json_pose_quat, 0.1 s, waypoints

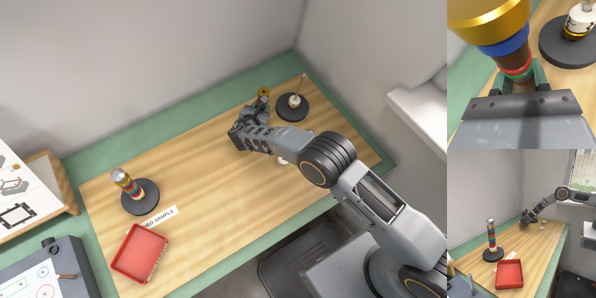R 694 -18 838, 50 -77 -39, -84 -55 0, 37. Base. Camera 264 374 1717, 37 -20 -91, -50 -86 -1
{"arm": {"position": [0.694, -0.018, 0.838], "rotation": [0.263, 0.734, -0.397, 0.484], "gripper": 0.037}, "base": [0.000, 0.000, 0.000]}

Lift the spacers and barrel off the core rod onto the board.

{"arm": {"position": [0.694, -0.018, 0.836], "gripper": 0.029}, "base": [0.001, 0.000, 0.000]}
